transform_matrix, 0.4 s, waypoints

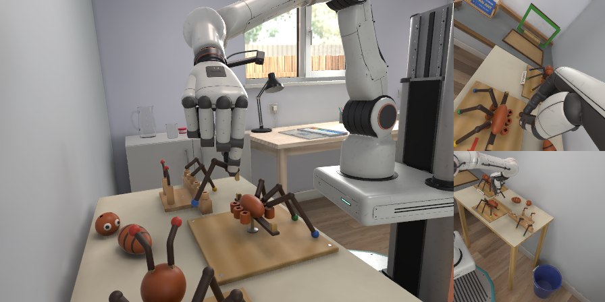R 519 276 863, 2 3 -100, -1 100 3, 0, tips 22 54 176, 23 81 178, 9 64 89, -14 61 80, -31 59 73. Base. Camera 582 763 992, -12 -97 -21, -99 13 -5
matrix: -1.000 -0.010 0.019 0.519 -0.009 0.999 0.032 0.276 -0.020 0.032 -0.999 0.863; gripper: 0.000; thumb: 0.022 0.054 0.176; index: 0.023 0.081 0.178; middle: 0.009 0.064 0.089; ring: -0.014 0.061 0.080; little: -0.031 0.059 0.073
base: 0.000 0.000 0.000

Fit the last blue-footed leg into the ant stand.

matrix: -0.900 -0.436 -0.010 0.512 -0.436 0.899 0.041 0.299 -0.009 0.042 -0.999 0.852; gripper: 0.001; thumb: 0.024 0.071 0.171; index: 0.026 0.064 0.172; middle: 0.009 0.064 0.090; ring: -0.014 0.062 0.079; little: -0.031 0.059 0.074
